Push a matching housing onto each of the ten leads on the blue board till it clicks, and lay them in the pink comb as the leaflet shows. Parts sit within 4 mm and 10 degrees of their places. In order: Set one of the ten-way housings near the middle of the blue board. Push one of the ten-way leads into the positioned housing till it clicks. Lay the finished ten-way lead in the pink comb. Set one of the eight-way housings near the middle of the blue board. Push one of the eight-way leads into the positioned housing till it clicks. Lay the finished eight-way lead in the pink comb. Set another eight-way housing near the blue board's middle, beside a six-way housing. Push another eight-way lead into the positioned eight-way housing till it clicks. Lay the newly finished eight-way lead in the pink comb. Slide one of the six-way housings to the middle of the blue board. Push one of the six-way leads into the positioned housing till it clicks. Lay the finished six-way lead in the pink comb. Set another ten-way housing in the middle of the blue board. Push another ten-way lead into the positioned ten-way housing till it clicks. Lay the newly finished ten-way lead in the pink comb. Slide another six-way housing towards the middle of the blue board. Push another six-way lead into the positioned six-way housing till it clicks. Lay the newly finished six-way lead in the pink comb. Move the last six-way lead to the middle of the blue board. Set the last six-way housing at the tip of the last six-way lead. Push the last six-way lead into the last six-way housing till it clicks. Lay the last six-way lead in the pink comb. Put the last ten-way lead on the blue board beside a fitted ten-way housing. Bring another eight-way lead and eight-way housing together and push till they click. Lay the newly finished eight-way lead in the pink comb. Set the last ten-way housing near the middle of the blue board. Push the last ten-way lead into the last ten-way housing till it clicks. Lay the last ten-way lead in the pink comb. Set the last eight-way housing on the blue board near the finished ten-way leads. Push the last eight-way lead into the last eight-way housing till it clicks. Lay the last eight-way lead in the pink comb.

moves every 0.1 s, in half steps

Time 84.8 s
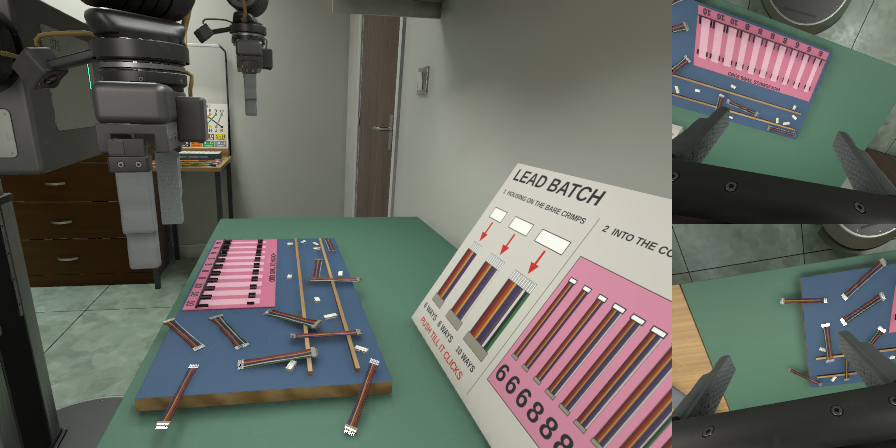C516 R460530335500600500479500598110e410439305 L455505459500600500479500598110e413416506

hold
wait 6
B500500496
B500500484
B500500467
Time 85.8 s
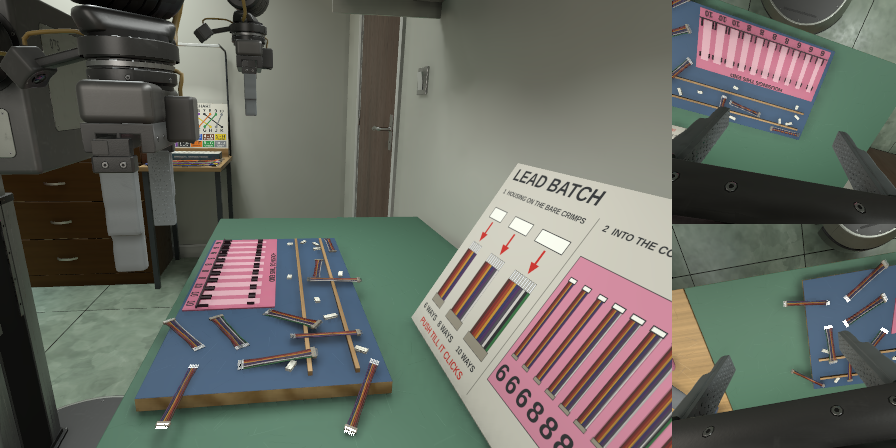C516 R457530332500600500481500598110e408439304 L456505456500600500481500598110e414416505

R498500496 B500500451
B500500439
R496502495 L499500494 B500500432
B500500427
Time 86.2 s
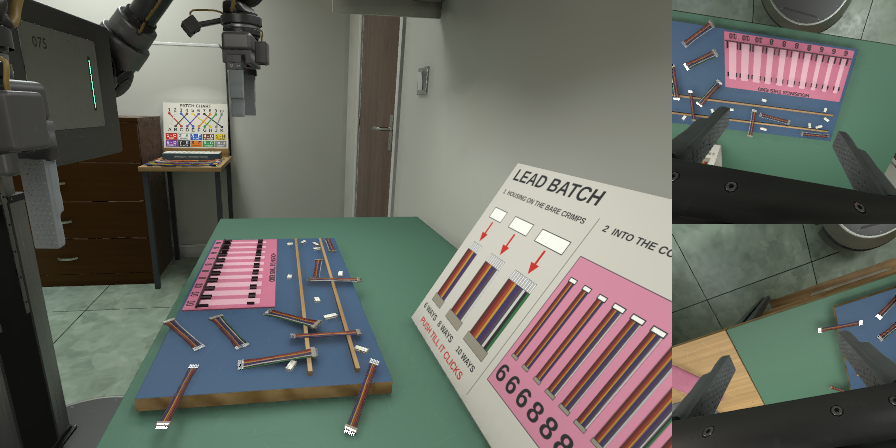C516 R435530312500600500499500600110e384440295 L457505435500600500499500600110e424416492

B500500431
R499498502 L499498502 B500500437
B500500448
R501498503 B500500462
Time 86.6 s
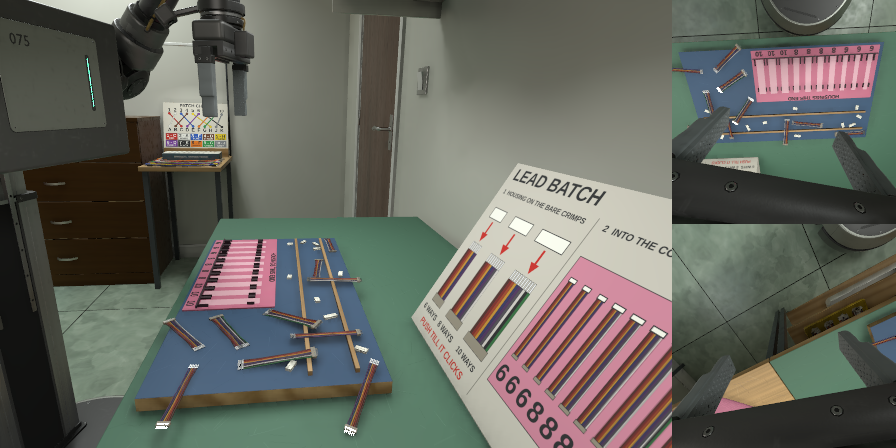C516 R411530299500600500516500599110e356440290 L454505416500600500516500599110e432416477

R503498502 L501500503 B500500480
hold
R505498503 L503500507
hold
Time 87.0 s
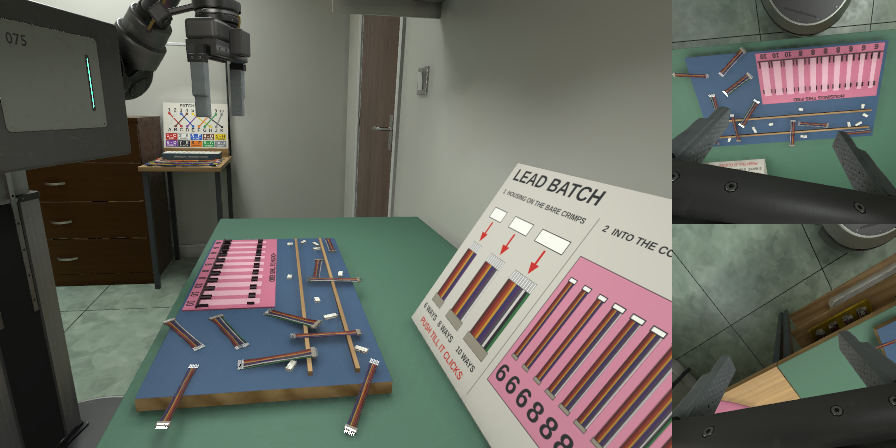C516 R409530297500600500518500598110e351439290 L453505414500600500518500598110e433416473

hold
L498500499
hold
hold
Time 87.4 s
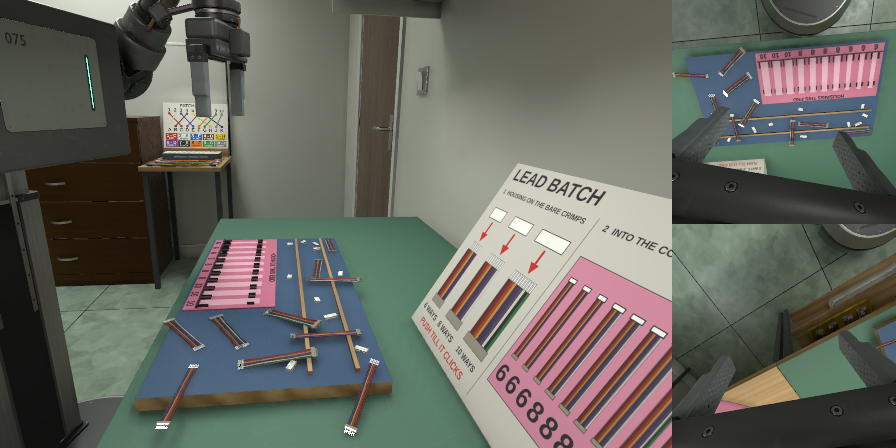C516 R409530297500600500518500598110e352439290 L453505414500600500518500598110e433416474

hold
R500504500 L500506500
R500520500e500518500 L500520500e500518500
R500538500e500536500 L500536500e500536500
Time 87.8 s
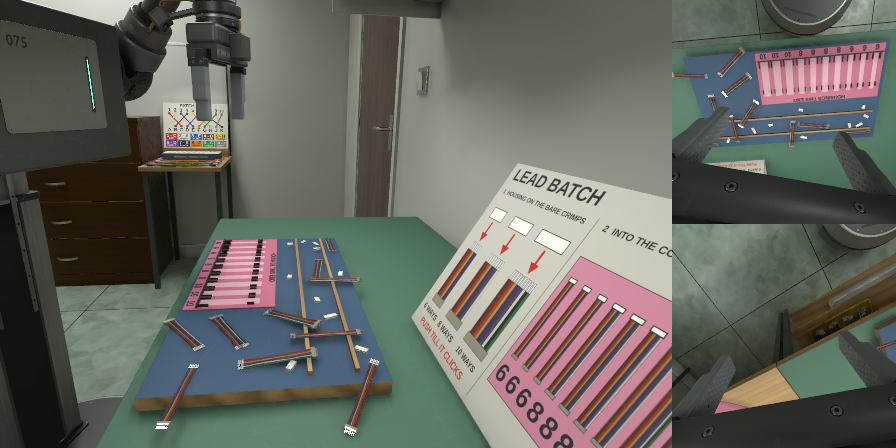C516 R409533297500600500518500598110e352440289 L453507414500600500518500598110e433417474

R500548500e500548500 L500548500e499548502
R500544500e499546502 L500544500e499546502
R499534502e499538502 L499534502e499538502
R499516502e499520502 L499516502e499520502
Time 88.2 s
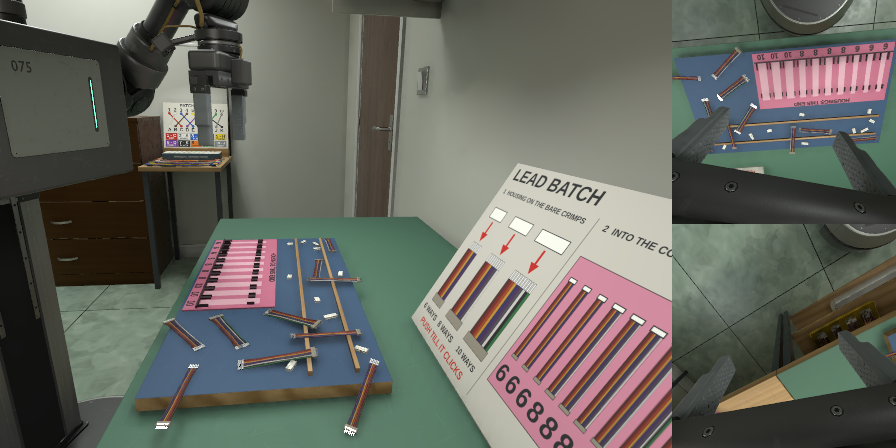C516 R409541297500600500518500598110e352449290 L453515414500600500518500598110e433426474

hold
hold
hold
hold
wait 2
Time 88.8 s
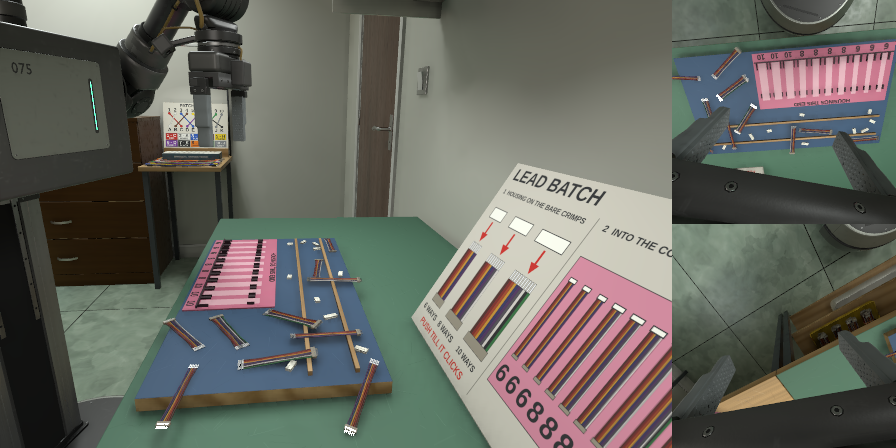C516 R409541297500600500518500598110e352450290 L453515414500600500518500598110e433426474

hold
R498500499501498498500
R496502495502498497500
R495504492503496495500
R494506491504496493500
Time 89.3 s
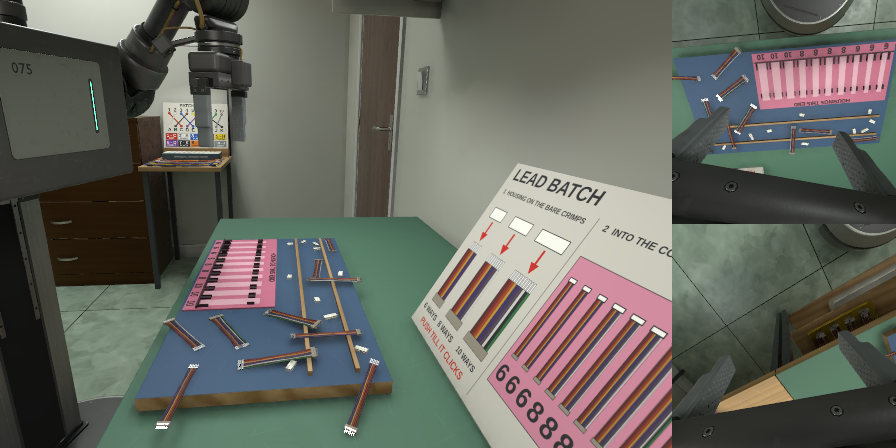C516 R409541297501600501517499598110e349452289 L453515414500600500518500598110e433426474

R494508491505494492500
R494510491505492489500e466528490
R495512492505490489500
R496516495506488487500
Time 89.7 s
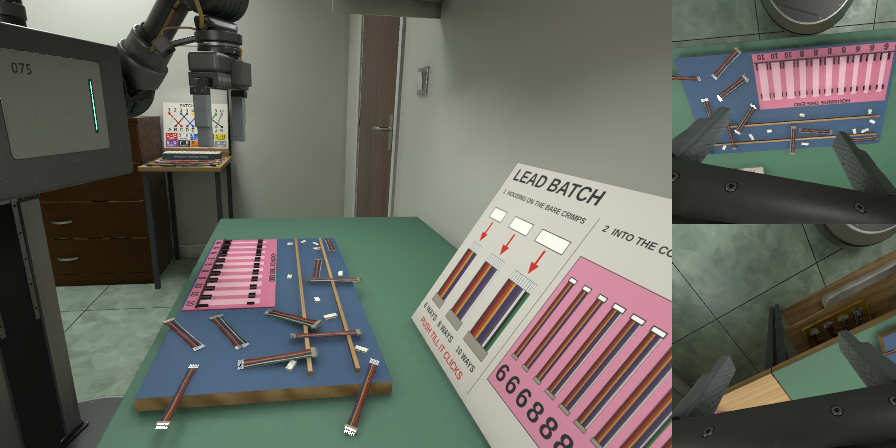C516 R407543295508600505511494599110e343457286 L453515414500600500518500598110e433426474

R500520500509484487500
R505524503510482485500
R512528508509480482500
R519530515508476481500e477568485
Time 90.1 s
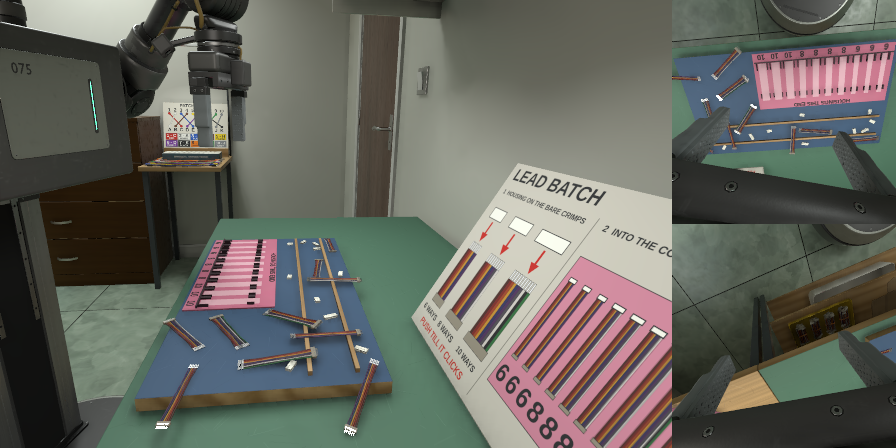C516 R408548295518598513498487599110e336468283 L453515414500600500518500598110e433426474

R525530524508472481500e487576484
R533530531509470479500e493580486
R544530538508466477500e503578488
R553528547506462476500e521580490
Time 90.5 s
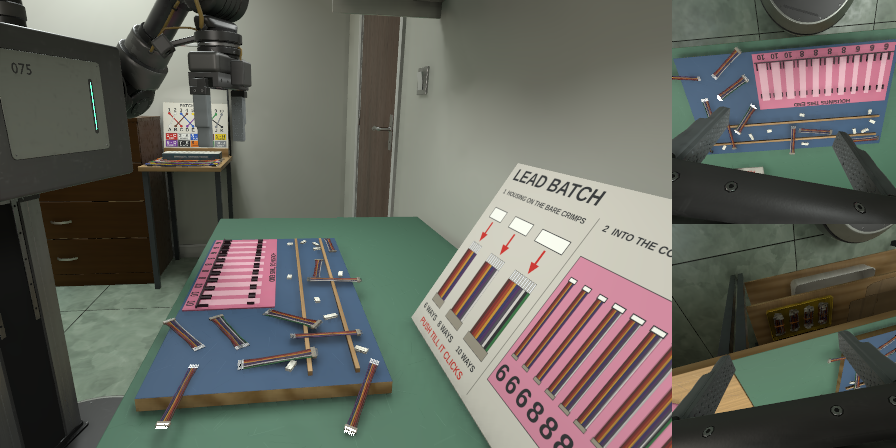C516 R415554301528593523476483596110e334483281 L453515414500600500518500598110e433426474

R561524556505458474500
R568516564503456473500e544572495 Le500498500
R573512571500454474500e557562497
R580504583498450470500e569556500
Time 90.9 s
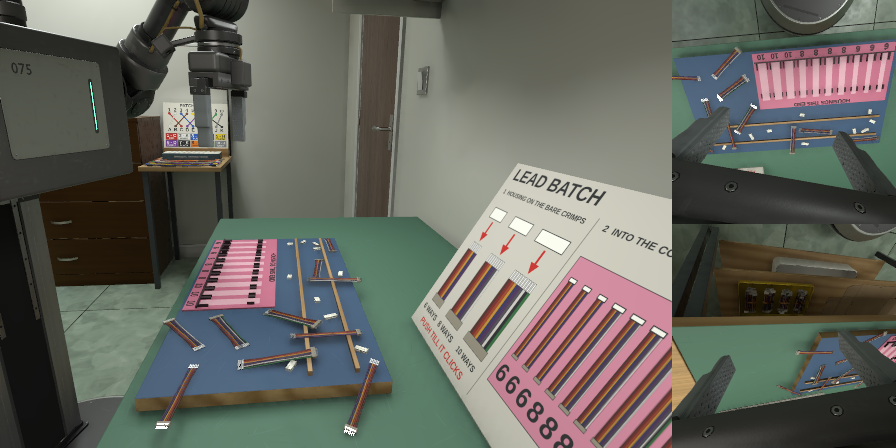C516 R427558312535587535447488584110e343498279 L453515414500600500518500598110e433426474

R580500590497446472500e583552504
R573496593496446476500e586536508
R568492597495444478500e599524512
R557492599493444481500e600504515
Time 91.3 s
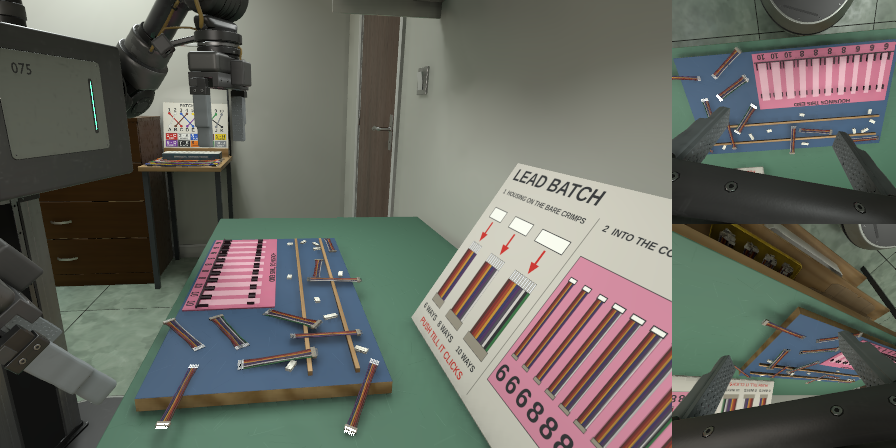C516 R442557331534582546419501558110e360506281 L453515414500600500518500598110e433426474

R548496595493442486500e604492520
R541496591488442490500e607482527
R533500581485444490500e605470530
R525502571481446492500e597458534
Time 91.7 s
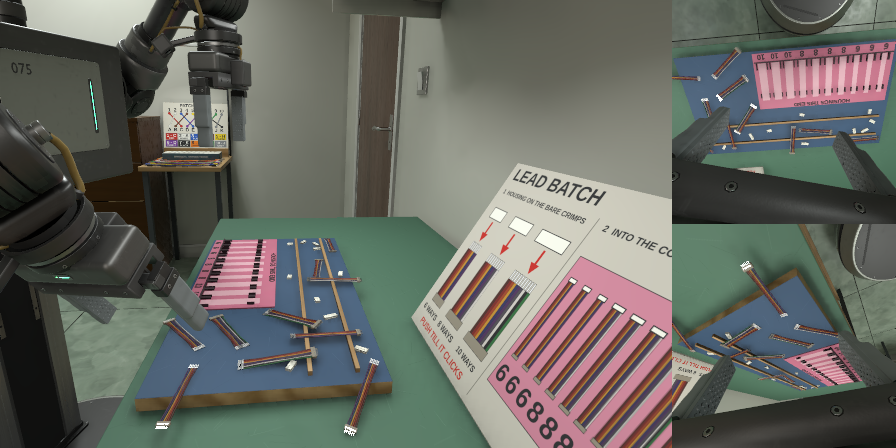C516 R451557349522583551403512522110e381503286 L453515414500600500518500598110e433426474

R519502555479448496500e592444538
R516500541474448495500e588436541
R514498526473452497500e577432543
R514496512472458496500e564428544
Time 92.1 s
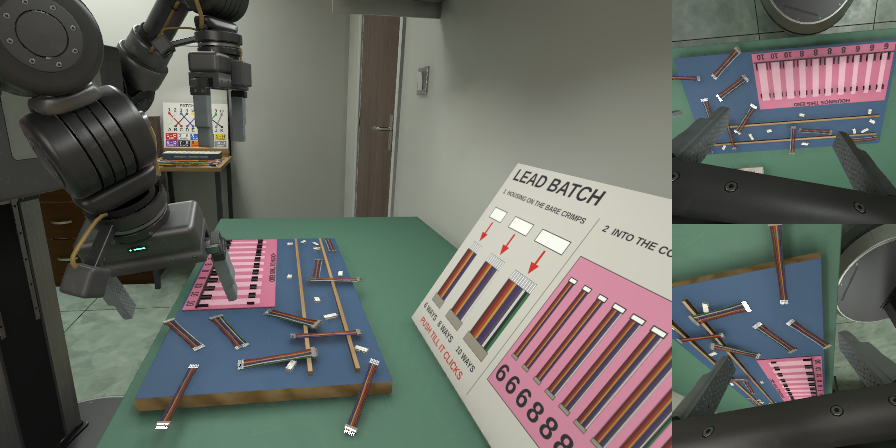C516 R454557357509589544402516488110e398491294 L453516414500600500518500598110e433426474

R513492499471462498500e555428543
R513488487471466498500e545426544
R513484480471468498500e538426544
R512482474473474497500e528428542
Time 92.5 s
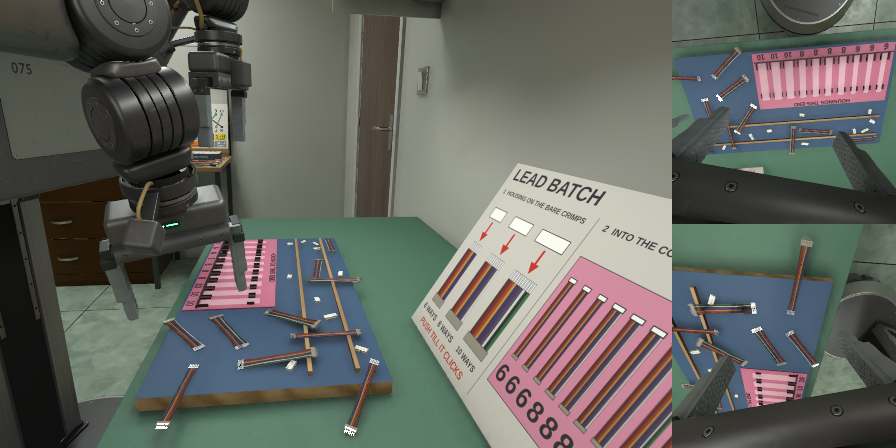C516 R457555356501597525410512458110e408476302 L453515414500600500518500598110e433426474

R511478472475478498500e523434541
R511478469477482499500e518442538
R511478469477484499500e514450533
R509480472481488500500e509458527
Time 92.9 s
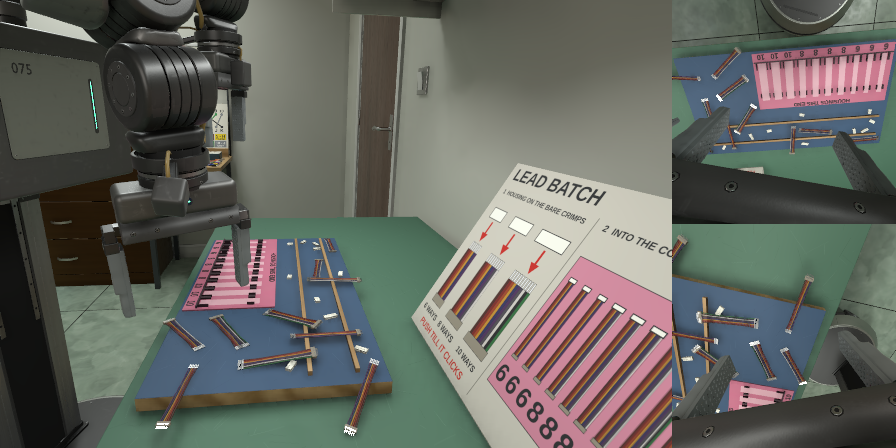C516 R459551350500600509417504445110e411465309 L453515414500600500518500598110e433426474

R507482478487490498500e505464522
R505484482488492500500
R503490488
R502494494496498499500
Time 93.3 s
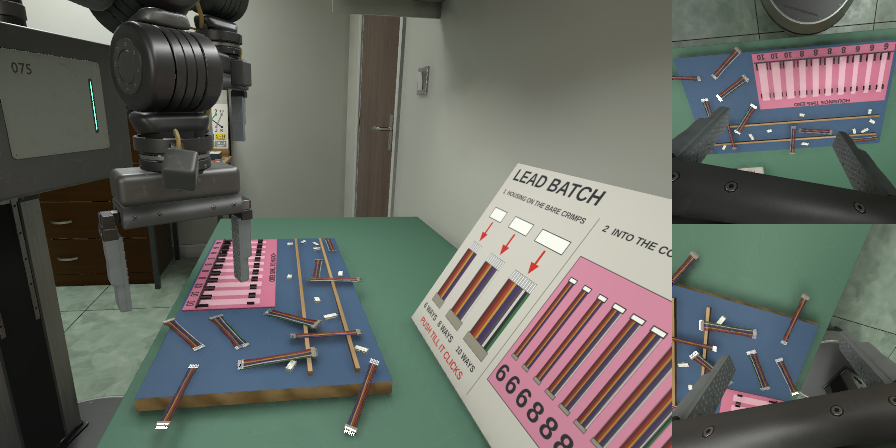C516 R460548346500600501420500440110e412459313 L453515414500600500518500598110e433426474

hold
hold
hold
L514516507500486500460
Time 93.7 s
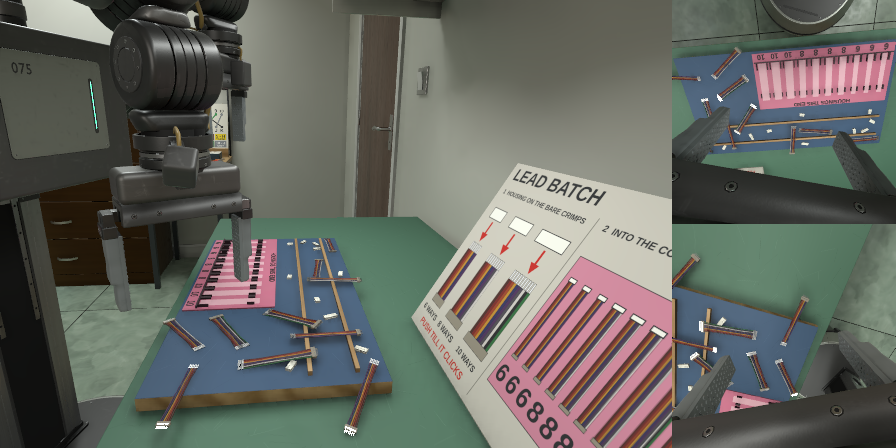C516 R460548346500600500420500440110e412459313 L453515414500600500518500598110e433426474

L531536515500470500460
L557564525500446500460
L575584532500430500500
L586598540500418500460
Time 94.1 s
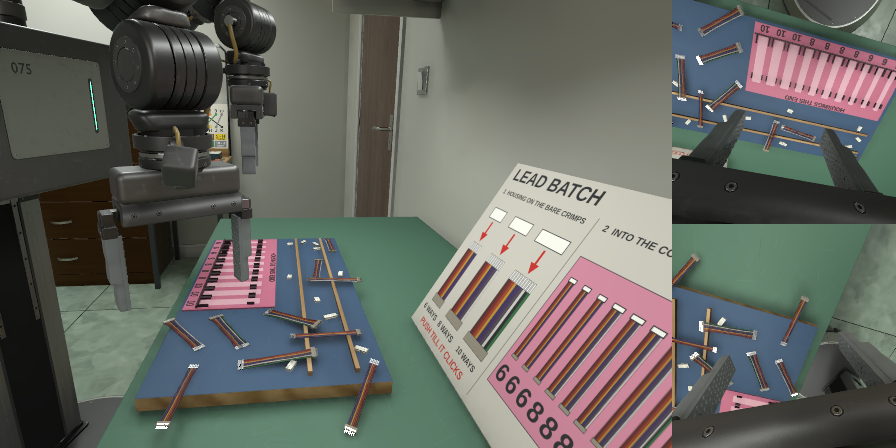C516 R460548346500600500420500440110e412459313 L465529419499600500479499598073e441435475

L586600540498416499460
L585598541498416499460
L586600540499414497460
L588600541501414498500
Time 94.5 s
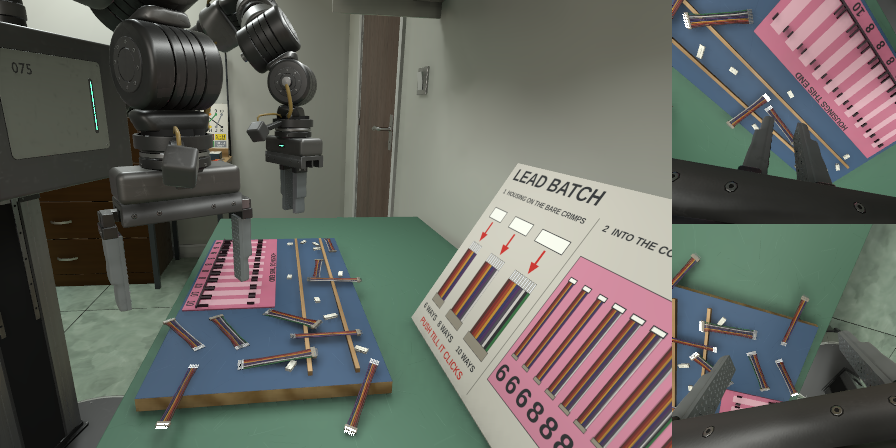C516 R460548346500600500420500440110e412459313 L482549427500600500429500570015e454452479

L588602541501414498500
L586600540498416499500
L583596537499420497500
R499500502 L567580529499436497500
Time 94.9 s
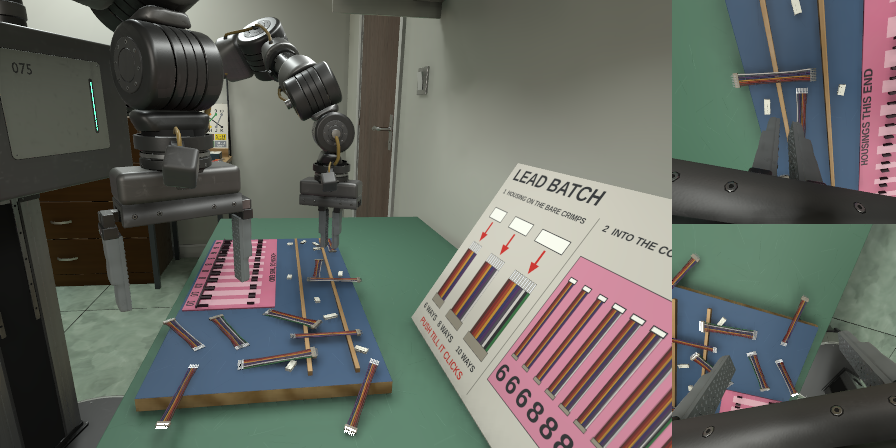C516 R460548346500600500420500440110e412459313 L499568434499600500402499521011e461471479

L548560522501454498500
L525530509501476498500
hold
L500498500498498499500
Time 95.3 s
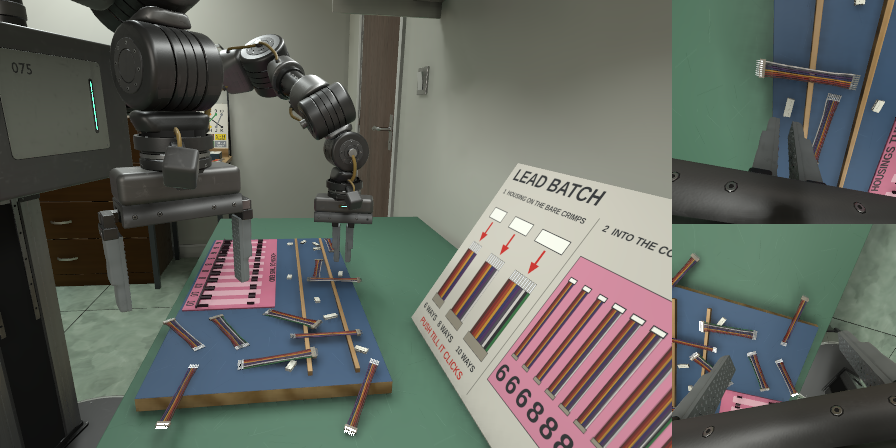C516 R460548346500600500420500440110e412459313 L503574436500600501400500506011e462479477

hold
L502500501
L500508493
L496520483
